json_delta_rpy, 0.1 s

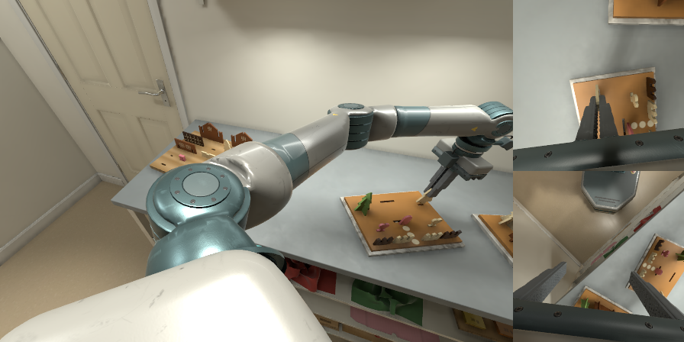R 601 -25 300, 0 0 -100, 0 100 0, 128. L 774 296 88, 0 0 -100, -27 -96 0, 5. Base. Head 69 43. Camera 87 78 604, 26 68 -68, 93 -36 0

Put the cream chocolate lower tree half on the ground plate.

{"left": {"position": {"x": -0.6, "y": 0.0, "z": -2.2}, "grip": 0.00}}
